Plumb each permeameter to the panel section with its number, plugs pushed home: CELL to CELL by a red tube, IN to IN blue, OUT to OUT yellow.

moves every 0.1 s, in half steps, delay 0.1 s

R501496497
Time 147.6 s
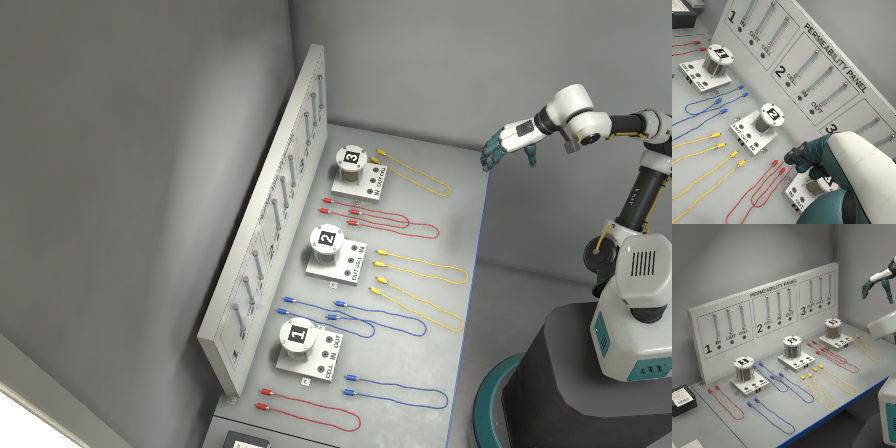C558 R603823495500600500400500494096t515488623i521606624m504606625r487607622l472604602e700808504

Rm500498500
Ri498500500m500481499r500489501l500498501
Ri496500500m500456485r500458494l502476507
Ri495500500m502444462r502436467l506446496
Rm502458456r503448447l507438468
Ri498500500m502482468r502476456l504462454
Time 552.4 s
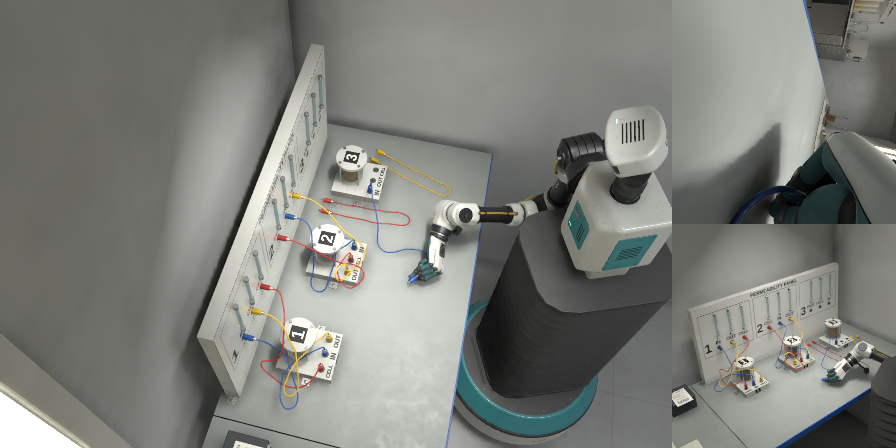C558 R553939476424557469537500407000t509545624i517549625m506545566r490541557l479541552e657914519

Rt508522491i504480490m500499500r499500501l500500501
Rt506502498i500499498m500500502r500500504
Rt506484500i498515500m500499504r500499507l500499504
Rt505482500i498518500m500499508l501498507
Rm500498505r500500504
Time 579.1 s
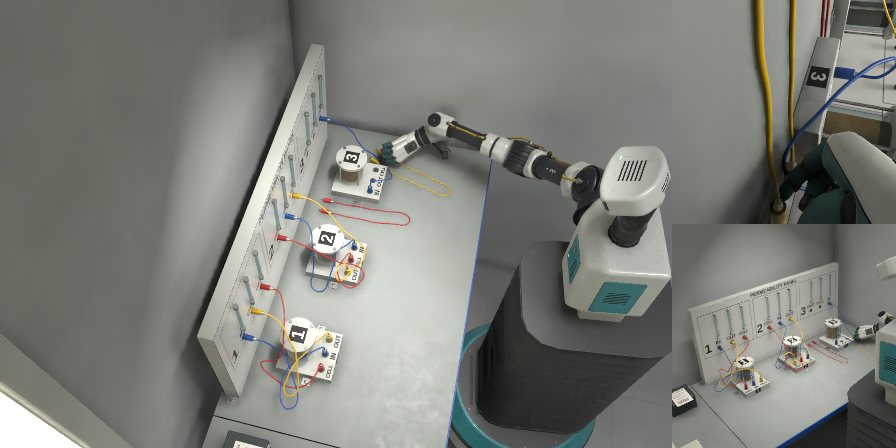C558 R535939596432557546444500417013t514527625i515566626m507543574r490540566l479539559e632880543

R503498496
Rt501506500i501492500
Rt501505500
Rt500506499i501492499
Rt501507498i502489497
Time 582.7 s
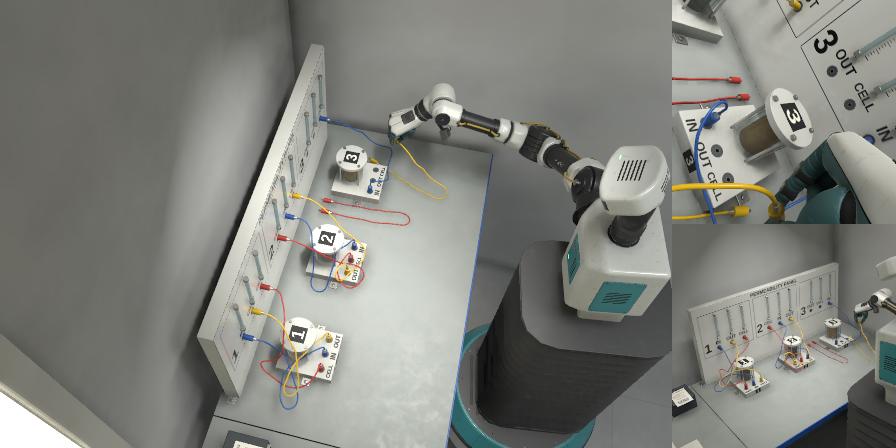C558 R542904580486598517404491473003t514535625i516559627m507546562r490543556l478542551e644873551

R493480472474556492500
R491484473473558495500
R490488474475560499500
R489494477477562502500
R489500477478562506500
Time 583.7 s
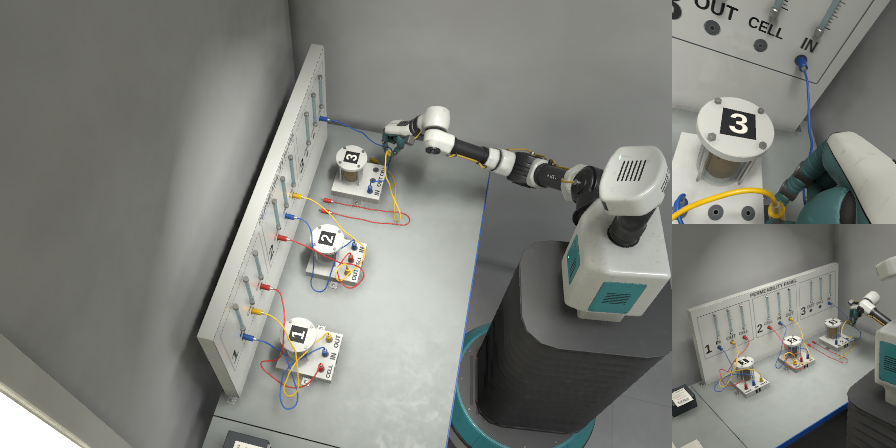C558 R536903569481597489426493567003t514535625i516559627m507546562r490543556l478542551e636887538

R477526480484558526500t503517495i503482494
R477532480483556528500t503518494i503481493
R477536480484554532500t503517495i501482494
R475544481486550531500
R477552484489540528500t504518494i502481493
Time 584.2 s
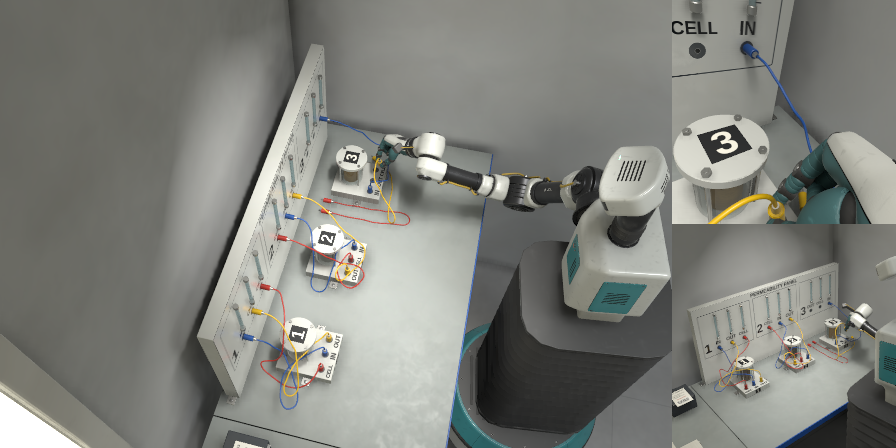C558 R529911564454588490465492594002t513535625i517559627m507546562r490543556l478542551e633898524

R483556488492528520500t504517494i502482493
R493552495496514511500
R498538496498506505500t505517495
R502522499
R502508499
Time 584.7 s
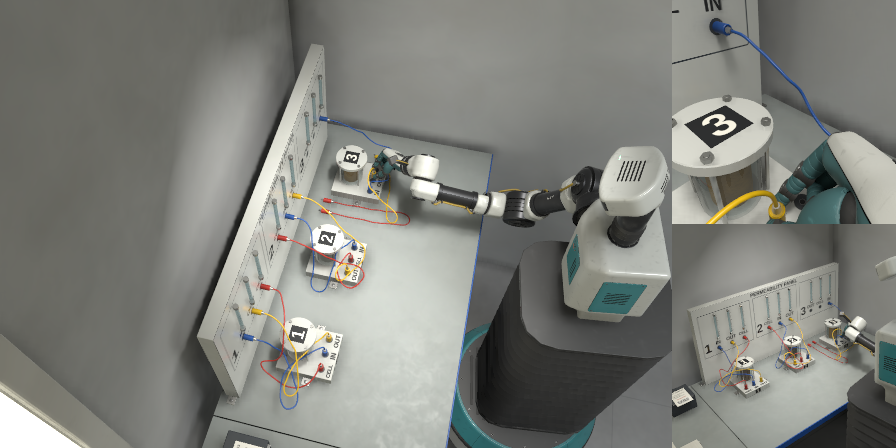C558 R525923563442582495483494598003t513534625i516558627m507546562r490543556l478542551e632903513

hold
hold
hold
hold
hold
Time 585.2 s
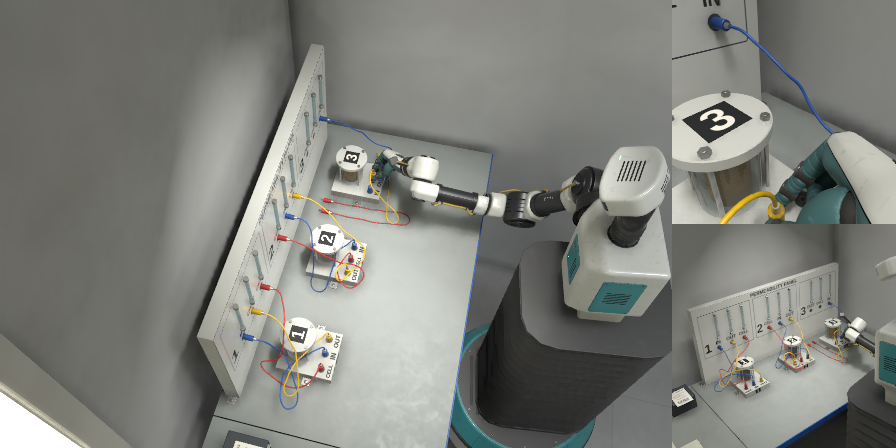C558 R525924563442582495483494598003t514534625i516558627m507546562r490543556l478542551e632903513

hold
R500496500
hold
hold
hold
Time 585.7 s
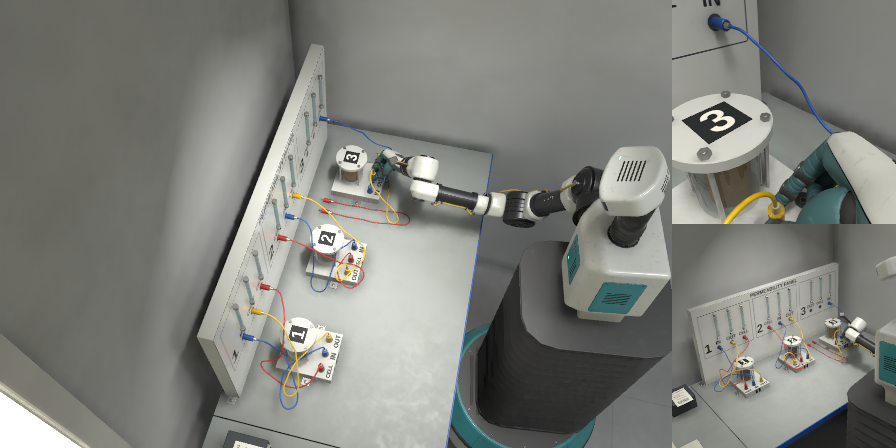C558 R525924563442582495483494598003t514534625i516558627m507546562r490543556l478542551e632903513

hold
hold
R502498499495500503500
R502500499488500503500t503519494
R503504501
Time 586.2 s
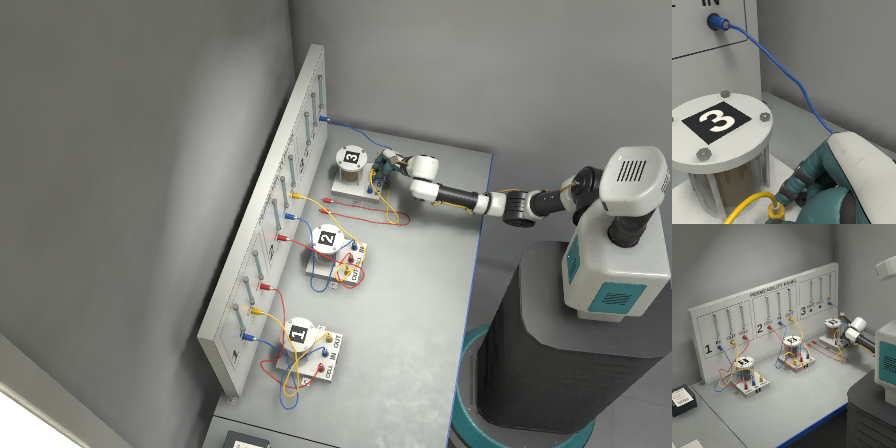C558 R525924563442581493483496598003t514534625i516558627m507546562r490543556l478542551e632903513

R504506498
R504506498498500501500
R501502497
R501500497
R501500497
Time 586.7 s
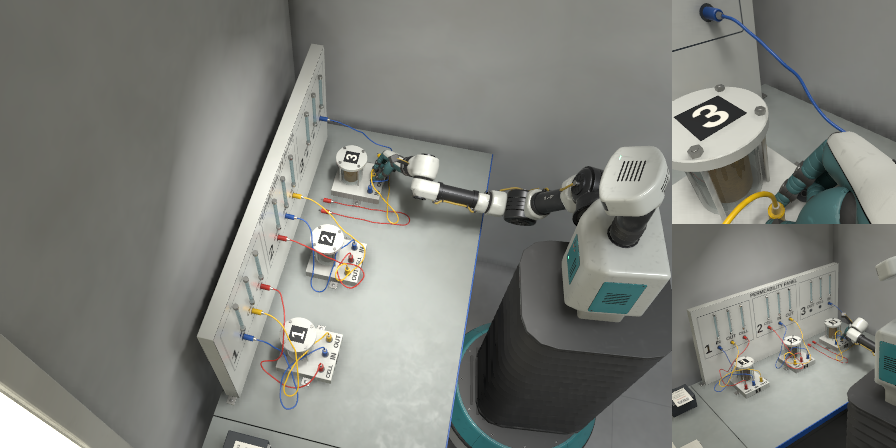C558 R525926563441580490483500598003t514534625i516558627m507546562r490543556l478542551e633903515

hold
R502500499
R501502497
hold
R501504497t504522492i504479492
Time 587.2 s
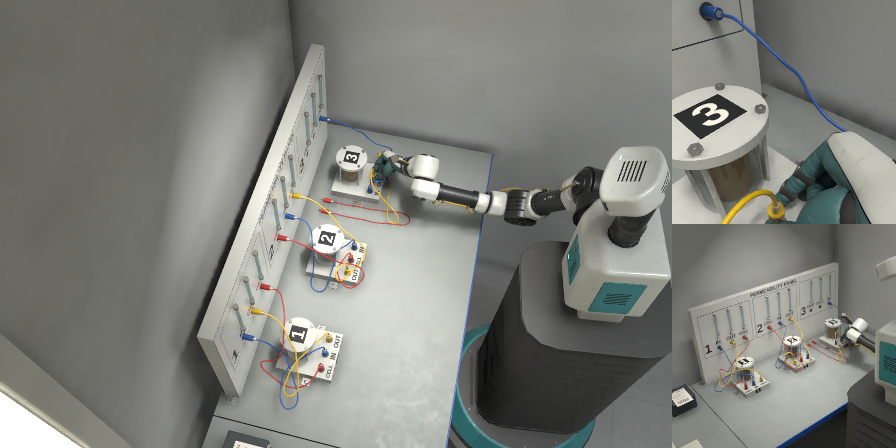C558 R525926563441580490483499598003t514534625i516558627m507546562r490543556l478542551e633903514

Rt504525490i505476490
R503506496t504528488i504473488
R503508496t504530487i504470486
R503512496t505533485i507467484
R503516496t505534484i507466482
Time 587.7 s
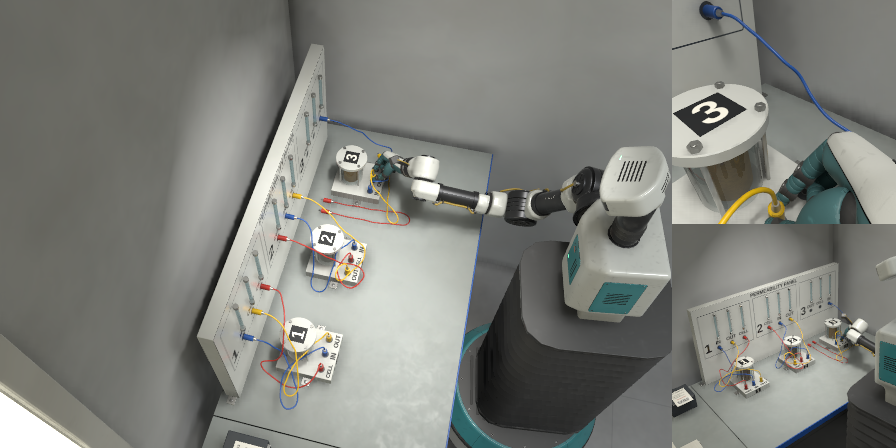C558 R525927563440580490483499598002t515535625i516558627m507546562r490543556l478542551e633903514

R503518496t504534484
R504522494
R504524494
R504528494
R505530496
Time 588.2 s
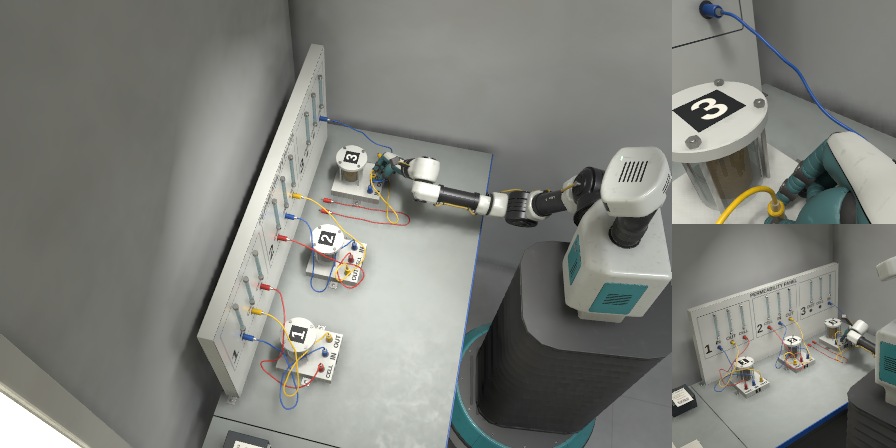C558 R525928563439579491483498598001t515536625i516558627m507546562r490543556l478542551e633903514

R504532494
R502532495
R502526495
hold
hold
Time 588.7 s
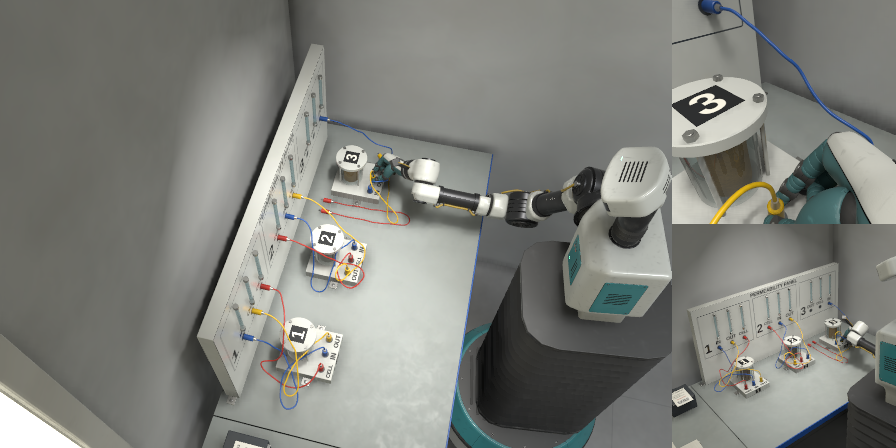C558 R525929563439579491483498598001t516536625i516559627m507546562r490543556l478542551e633903513

R504522494t503532485m500499501
R504518494t501523491i504474489m500500502r500499502l500499501
R504514494t500504497i501493496m500498506r500497506l501498503
R504506494t499491500i499507499m499499507r500497509l501498507
R505496496t498489500i498508498l500499504
R505478496t497488501i498508499
R513456498t499494500m500500502r500500502l500500502
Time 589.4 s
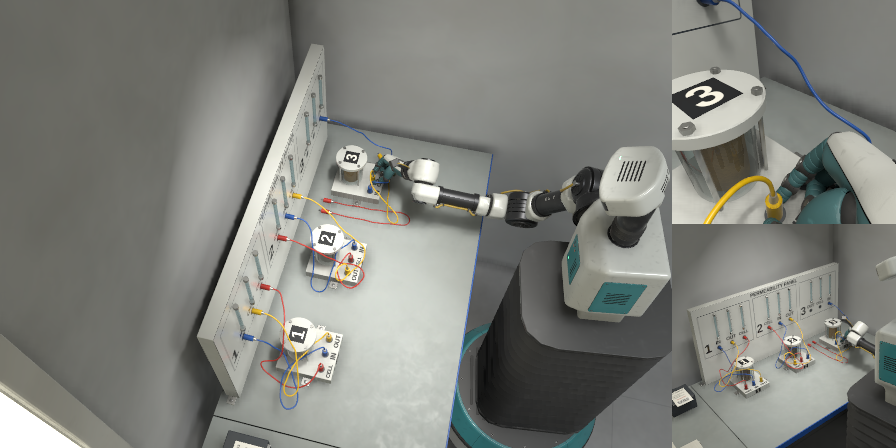C558 R526930563441580490483500599008t516531624i516564625m506544569r490540564l479540557e634904513

R521446499t500499500i500501500m500500502
R523448502m500500502
R518462500m500500502l501500501
R509478500m500500502
R504488498m500500502l500500501
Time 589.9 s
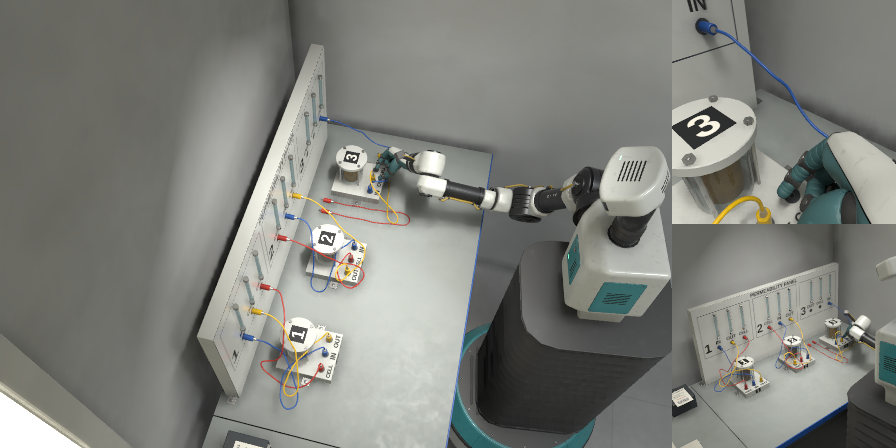C558 R530921563441580490483499599016t515526624i515569625m506544572r490540566l478540559e637903518

hold
hold
R505488497t500505500i500497500
R512478497
R520458495t500505500i500497500
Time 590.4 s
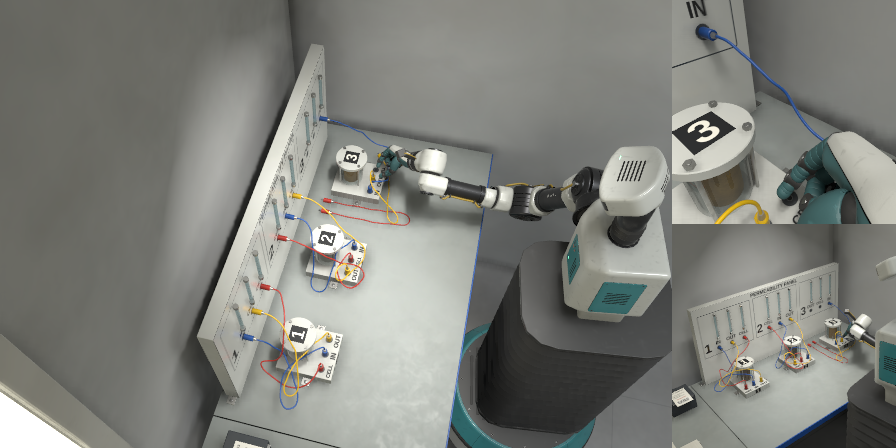C558 R530919563441580490483499598013t515528624i516567625m506544574r490540566l478539559e637902518

R527444491t500504500i500496500
R535426490t500504500
R539422488t500504500i500496500
R533430491t500504500i500496500
R524448491t500504500i500496500
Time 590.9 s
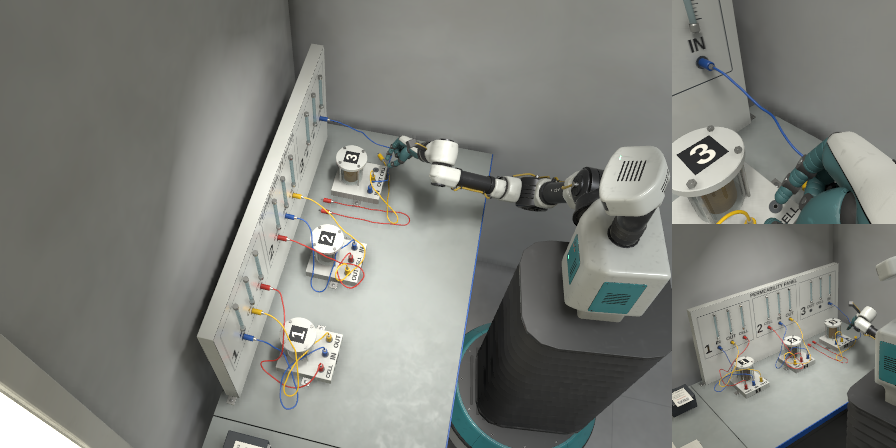C558 R537904562441580490483499599004t515534624i516562625m506544574r490540566l478540559e642900525

R514470493t500504500i500496500
R506486495t500504500i500496500
Rt499504500i500496500
Rt500504500i501496500
Rt500504500i501495500
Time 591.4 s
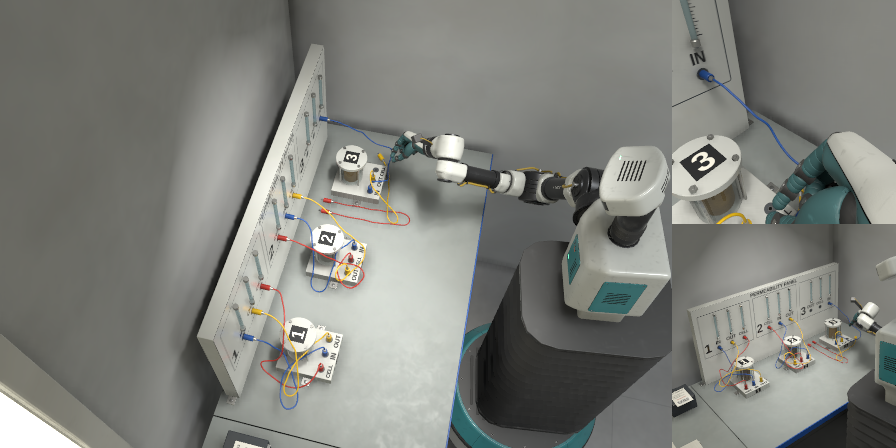C558 R540900561441580490483499598000t515540625i516556625m506544574r490540566l478540559e644898529

Ri500495500
Rt500503499i500497499 B499500499
Rt501513495i502488495m500500499r500500498l501500499 B491499494
Rt500506498i501495498m500500497r500500497l501500497 B476496485
Rt500504499i500498499r500500497 B460494475
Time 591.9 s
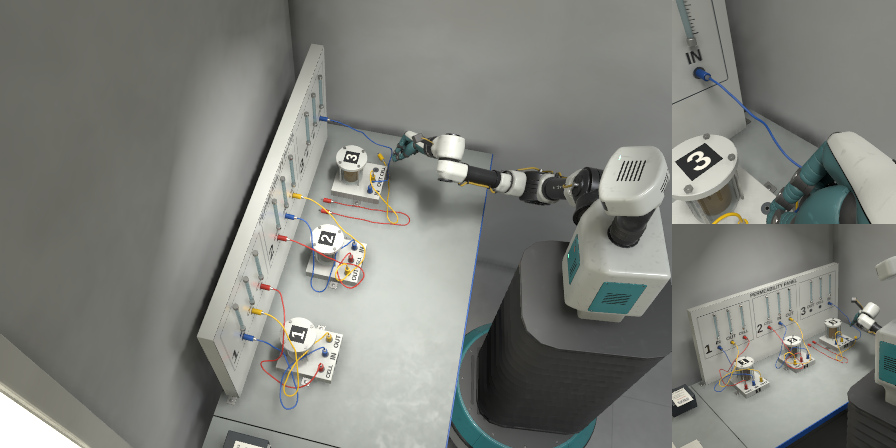C558 R542900562441580491484500599000t515541625i517551625m506544573r490540565l479540559e646898529

Rt500502499i500500501r500501499l500500499 B450492469
Ri500501500m500500501r500500501l500500501 B446492467
Rt501506498i501497499 B451493469
Rt501507498i501494498m500500499r500500499l501500500 B463495476
Rm500500498r500501498l500500498 B480497487
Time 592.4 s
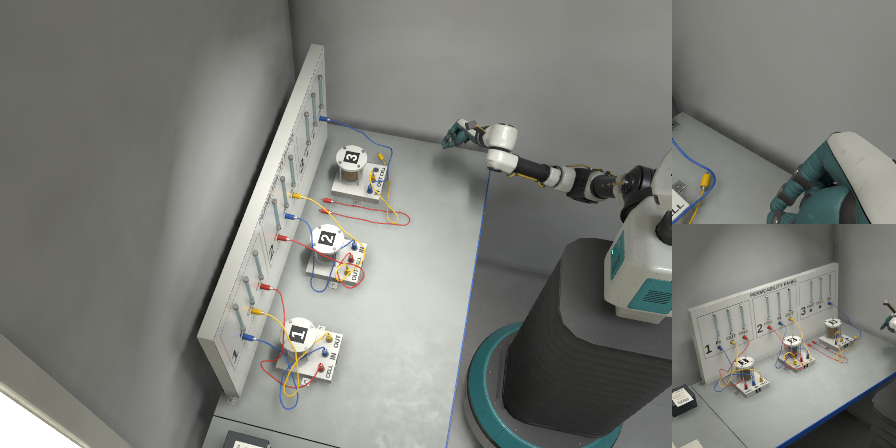C558 R584899574440580497494499600000t515541624i517553626m506544572r490540564l479540558e680897530

Rm500500497
Rt501505498r500501498
Ri501495498l500500499
Rm500500499
hold
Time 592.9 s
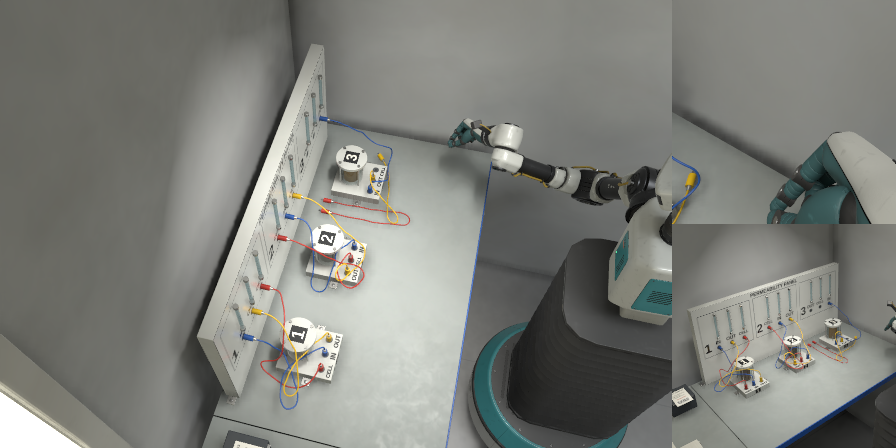C558 R586900575440580498496500600000t515542624i517552626m506544569r490541561l478540556e686898529

hold
Rt500504499
Ri501496499
Rr500500499
hold
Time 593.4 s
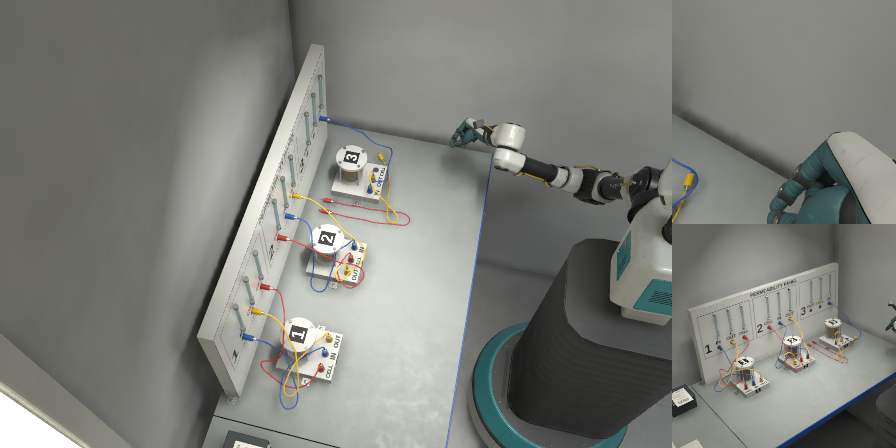C558 R587900575440580498496499600000t515542624i517553626m506544568r490541561l478540555e687898530

hold
R501496497501496497500
R501494497504488494500t500504498
R499492498506476486500
R497490499511464477500
R494490501514454473500
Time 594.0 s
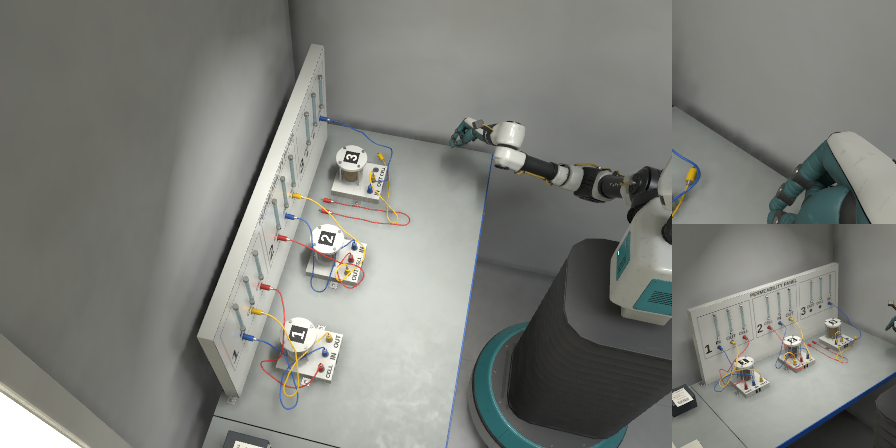C558 R587900575444583495488498599000t515542624i517553626m506544568r490541560l478540555e687896531

R492490497517448472500
R490492494517446472500
R486490489518444473500
R480492485517442476500
R475492481519442480500t500503499
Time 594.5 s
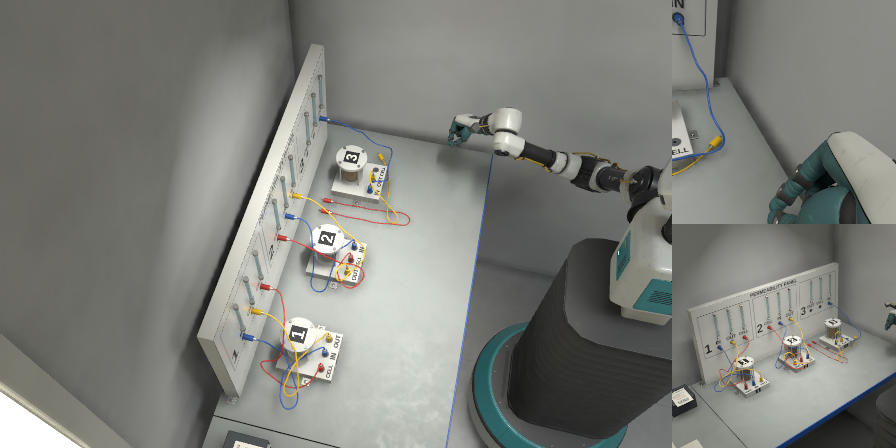C558 R585899574468594488448493585000t514542624i517553626m506544568r490541560l478540555e684891537

R468494475521442483500
R464496471523440484500
R456496464523440487500
R450494460524440491500
R445494455524440495500
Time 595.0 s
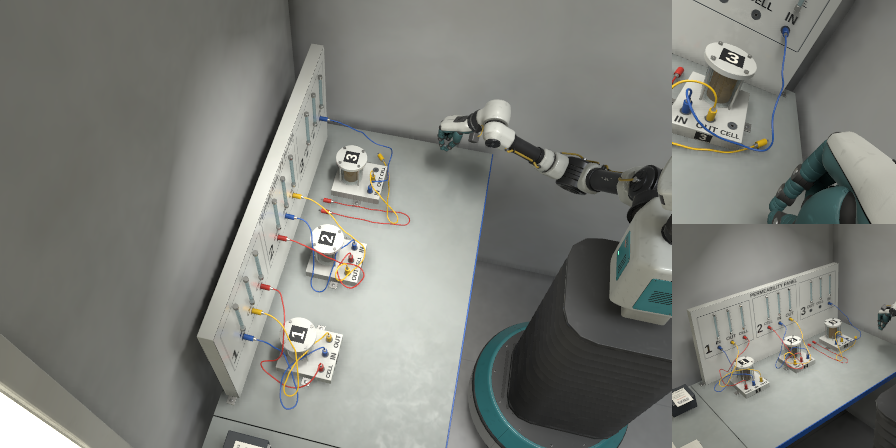C558 R578899569487599494414492550000t514541624i517552626m506544568r490541560l478540555e672891534

R443496452527440496500i500497499
R441496451526440499500
R440496449527440500500
R443496452529442504500i501497499
R448498452530442508500
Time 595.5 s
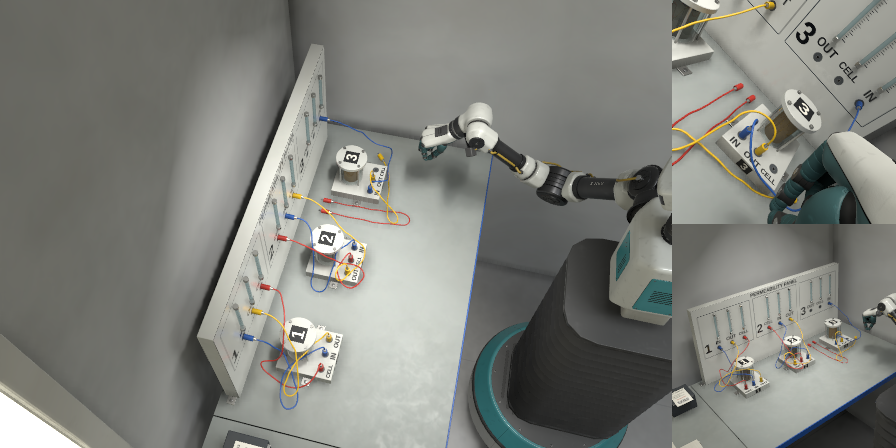C558 R564898559490599509401490500000t514541624i517553626m506544568r490541560l478540555e656890525

R452500456529444510500
R459506462530444512500
R467514467532444516500
R476526474533446517500
R483540479532448520500
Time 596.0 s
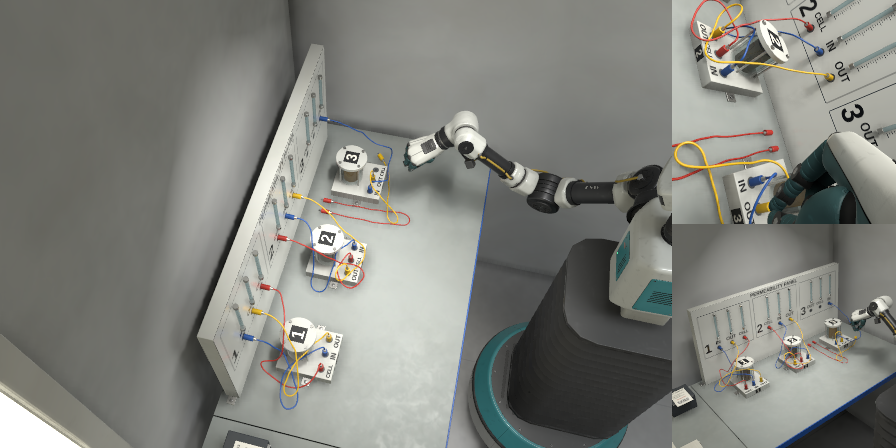C558 R552900550474593525413488453000t514541624i518553626m506544568r490541560l478540555e648890518

R492554484533450522500
R497566490534452524500
R501574493532456525500
R503578496529460524500
R504580498528466522500
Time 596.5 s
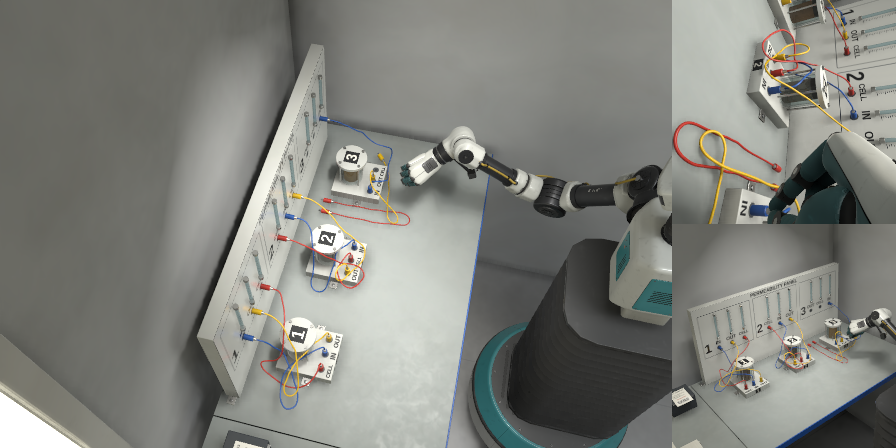C558 R548913547447578532441492420000t514541624i518553626m506544568r490541560l478540555e655895518

R504566498522474518500
R504548498515482513500
R504524498509490509500
R504510498
R501500497503498501500
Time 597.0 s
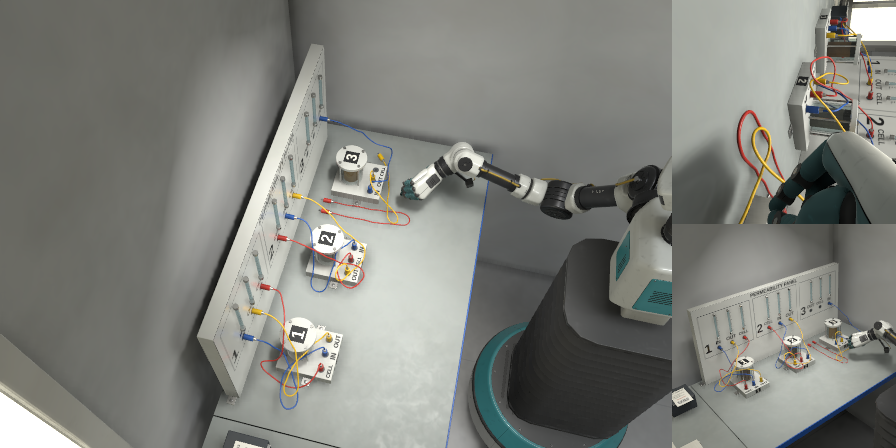C558 R548927547431565531458499409000t514541624i518553626m506544568r490541560l478540555e660897518

R501496497
hold
R499496498
R489502501
R477510502
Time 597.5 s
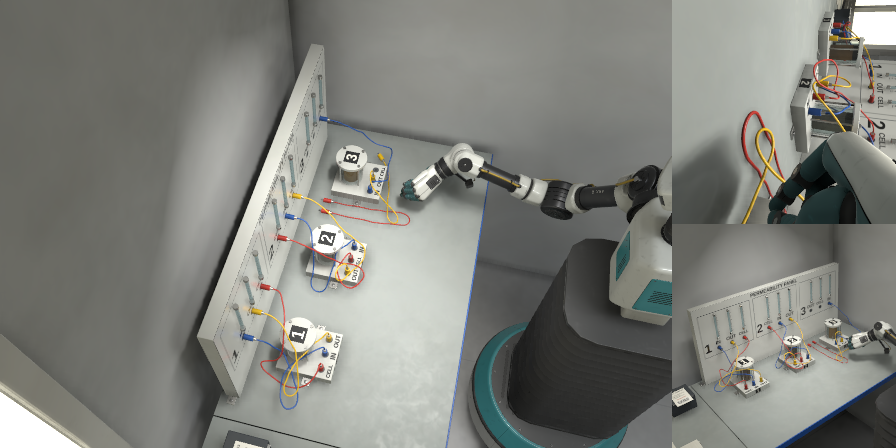C558 R548928547430564531459500409000t514541624i518553626m506544568r490541560l478540555e660897518

R463518507
R457524507
R454524511
R455524508
R465520506
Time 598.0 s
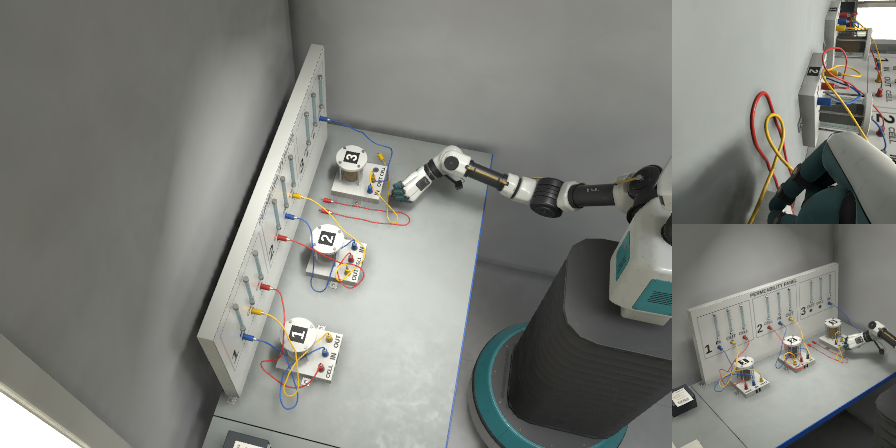C558 R540933549430564531459500409000t514541624i518553626m506544568r490541560l478540555e650892517

R477518502
R489516501
R496510500500500500500
R499504498t501507499i500496499
Rt502518495i502485494
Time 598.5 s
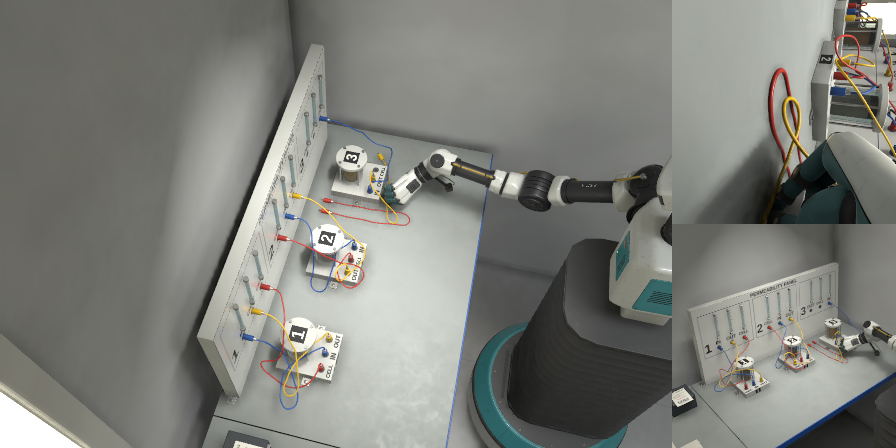C558 R534938550430564531459500409000t514541624i518552626m506544568r490541560l478540555e640884517

Rt503528489i504475488m500500498r500500499l500501499
Rt504531486i504471485m500500497r500501498l501501498
Rr500501497l501501498
R513500498m500500497l500501498
R527498500501500497500t508528487r499501498l500501498
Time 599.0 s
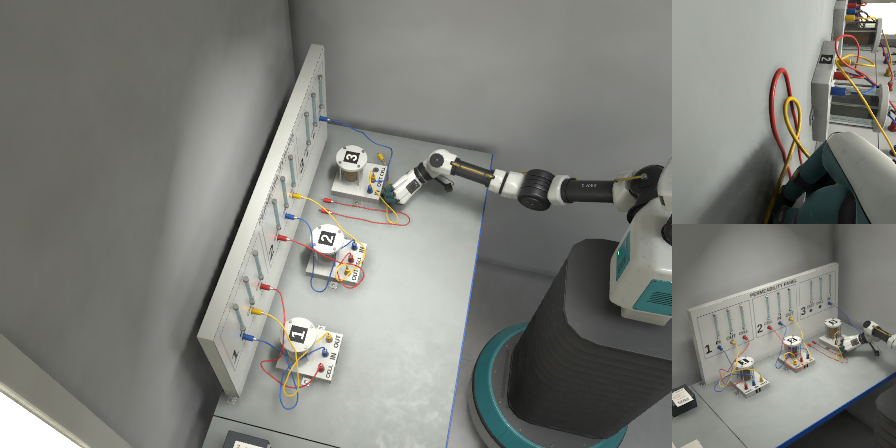C558 R534938550430564531459500409000t510546624i517551625m506544566r490542559l479541553e640883517

R547498506m500501498r499501498
R566498513t509528487i506472485m500501498
R576498519l500500499
R579496522
R580496524
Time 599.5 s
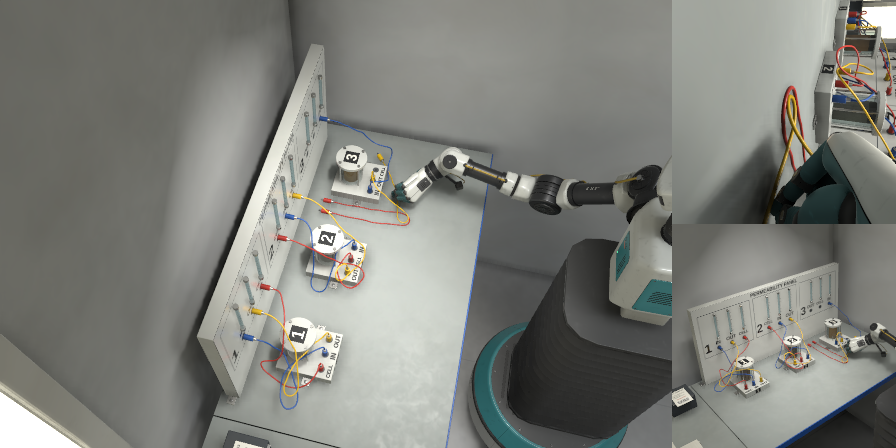C558 R544938553431565531459500409000t509547623i517551625m506546564r490543556l478542551e652892519

R579496522
R577496521
R578496518t510527488
R579496511i503484490
R578496500i503485491
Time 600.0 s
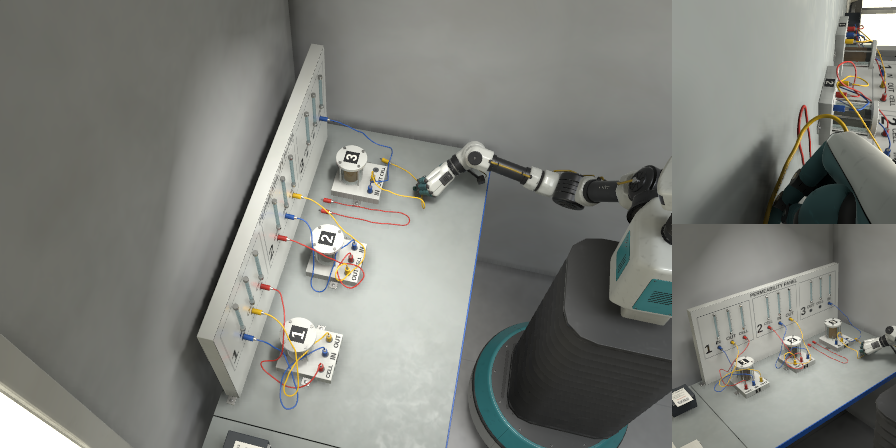C558 R563938558431565531459501409000t508552621i519540621m506546563r490543556l478542551e673897526

R577496490
R575496481
R575496475
R575496475
R565494478i503484491
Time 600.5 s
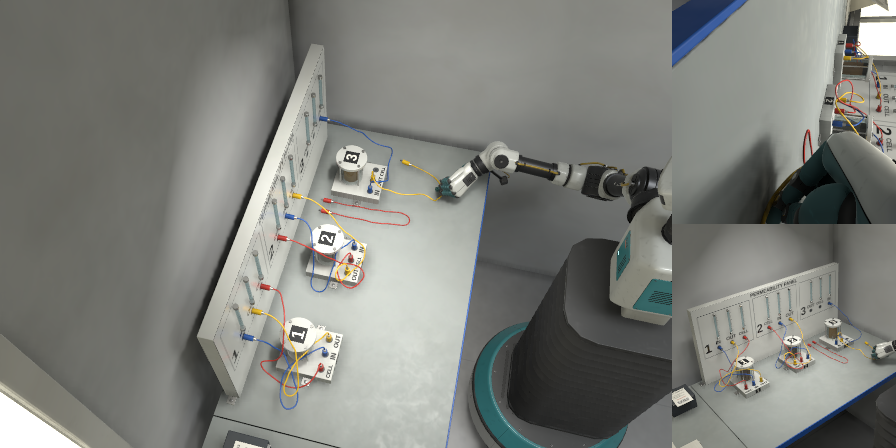C558 R581938556431565532459501409000t508552622i519540621m506547563r490543556l478542551e695896532

R546494485
R518486491
R491474500t510523489i504483489
R479454503
R486436502
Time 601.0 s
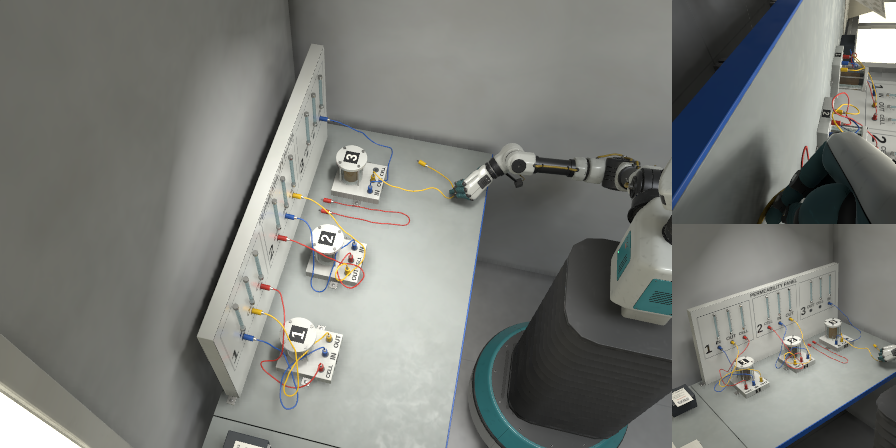C558 R590936553431565531459500409000t508552622i519540621m506547563r490543556l478542551e706891537

R496430500i503484491
R501436497
R501456497t508508496i501495497m500499499r500501498l500501499
R501476497t506491504i499511503m500498501r500500501l501500501
Ri499511502m500497505r500498505l501498504
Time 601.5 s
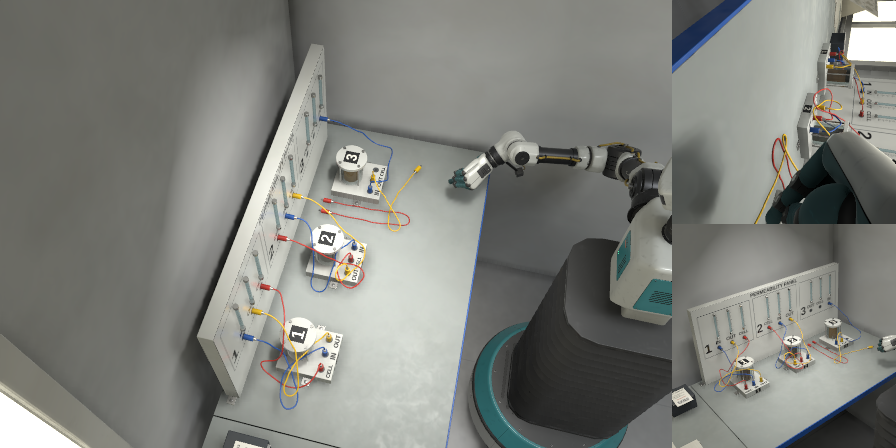C558 R588923554431565531459501409000t508552622i519540622m506547563r490543556l478542551e706884543

Rt506496502i500506501m500497506r500498506l501498505
Rt506497502i500507502m500498505r500499505l501498504
Rt506499501i501505502
Rt505498501r500500501l500500501
Rr500500499l500501500
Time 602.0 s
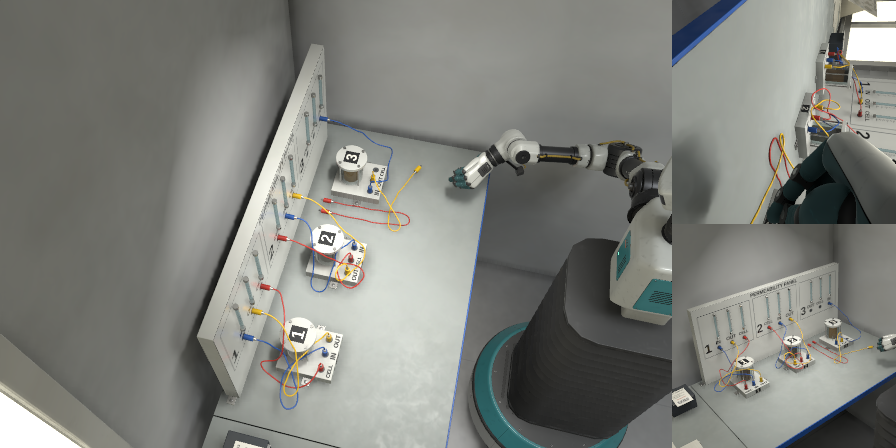C558 R588922554431565531459501409000t508548623i519543620m506545567r490541562l479539556e706883543

Rt504498501m500499502l500501499
Rt503497501i501505502
R502498499499502498500t503496502i502505503
R507500501501506493500t502490502i501511504m500500502r500500502l501500501
R517502507501512484500t502481503i501519505r500499503l500500502
R529506515505520473500t502478502i500522503m501498505r500498504l500500503
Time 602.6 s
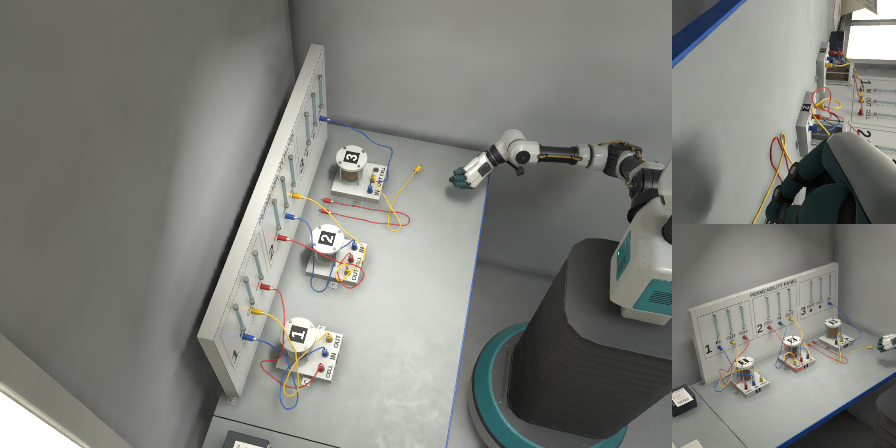C558 R588922554432566532458501409000t509547624i521545622m506544568r490541561l478540555e707884543

R538508524507530468500t502484501i499516501m500499505r500499503
R544508528509542464500i498508500r500500502
R548504530509550464500t502498499i498502500
R550500529511554468500i498500500l500499501
R551496531513558472500
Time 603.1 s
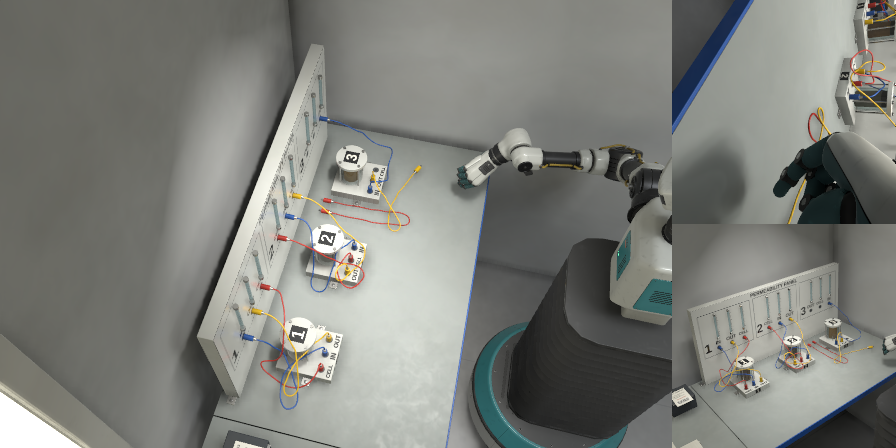C558 R598925561462578550438518424014t512527625i519567625m506543574r490540566l478540558e707886541

R550492529513560476500t501500500i498500501
R548490526515562480500t501500500i498500500l501500501
R547488524515562486500i498499500
R545486520517562490500
R545482520519562493500t501501499i498499500
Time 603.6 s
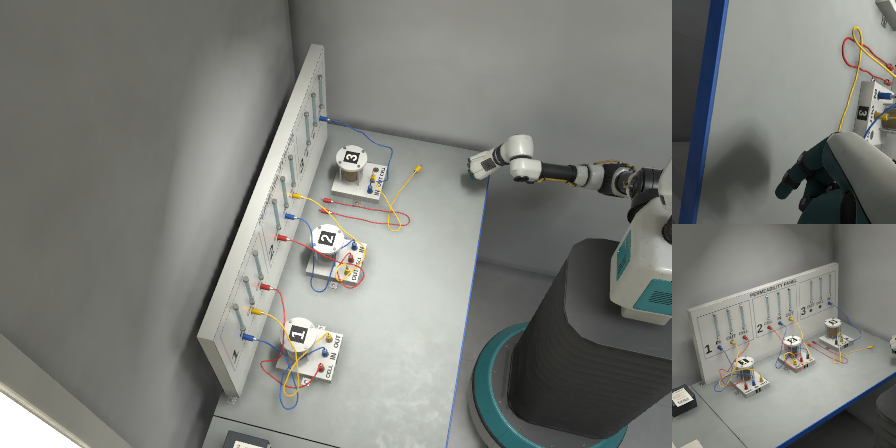C558 R612924569505575566415538463013t514527625i517567625m506543574r490540566l479539560e703895532

R545482516518564496500
R545480514520562499500t501500500
R543478510521562503500
R544478508523560507500
R543476506525560510500
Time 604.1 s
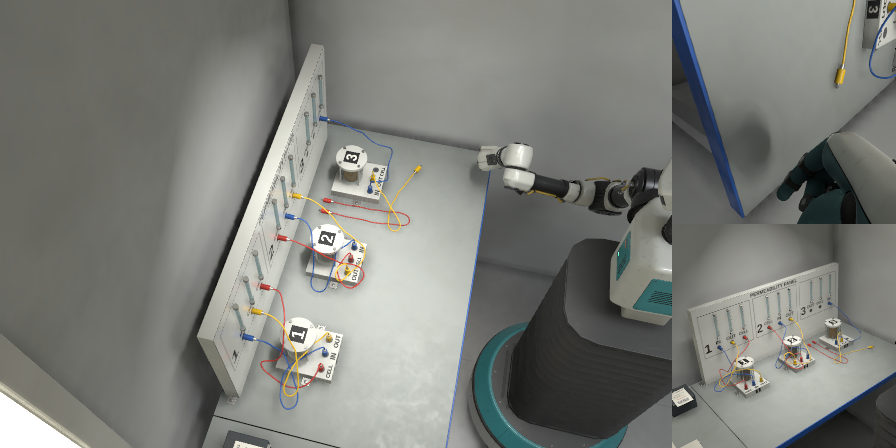C558 R624920573541565564410541515013t515527624i515567625m506543574r490540566l479539560e697903522

R542476504526558512500
R541476502528558513500
R540474501529556515500
R539474497529554515500
R538474495528550517500
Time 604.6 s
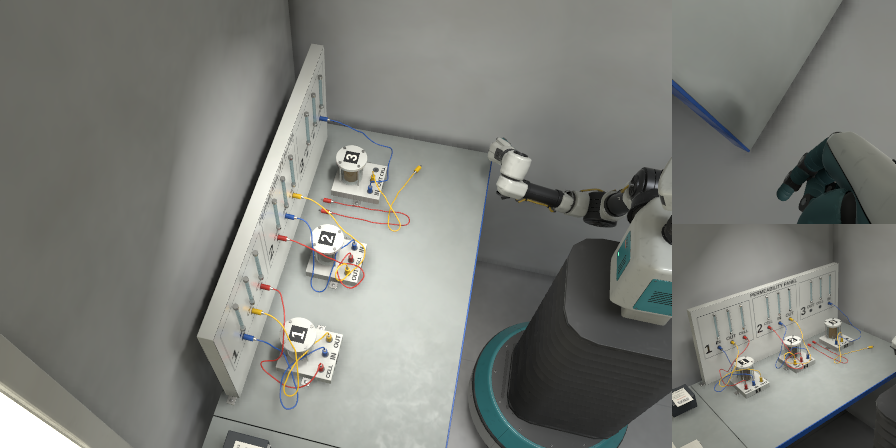C558 R635914574563558552426523563013t515527624i515567625m506543574r490540566l479539560e693907515

R532478493527544516500
R526482494521534512500
R516488497515522508500
hold
hold
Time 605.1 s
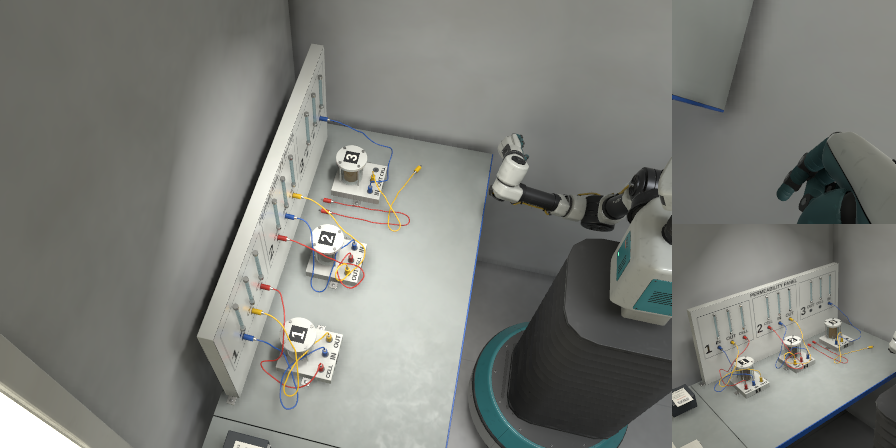C558 R642910573571558541450501586013t515527624i515567625m506543574r490540566l479539560e691908513

R501496497
hold
hold
B503497507
B509492520
B517485538
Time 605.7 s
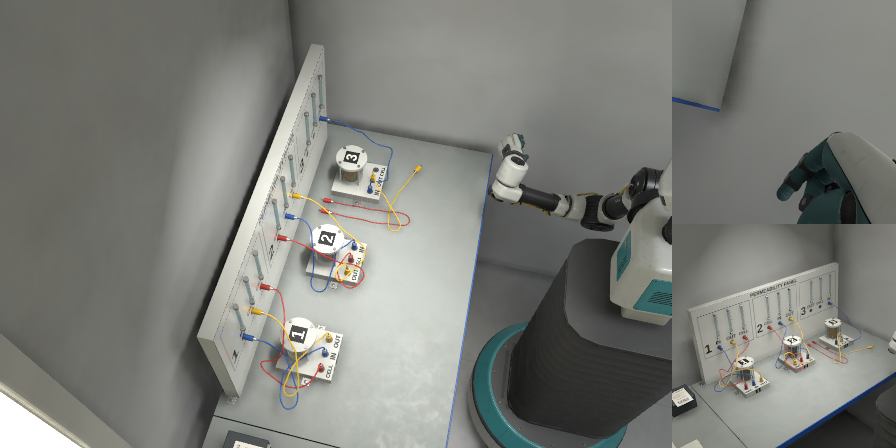C558 R641909573571558541449500586013t515527624i515567625m506543574r490540566l479539560e691908513

B524479553
B530474565
B533471571
B534471573
B532473569
